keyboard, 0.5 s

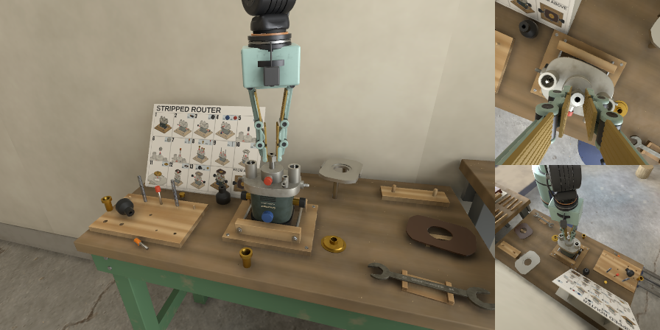R 44 288 641, 0 100 0, 100 0 -2, 21. Base. Camera 1276, -3 45 89, 100 6 0

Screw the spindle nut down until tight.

> e43 x9
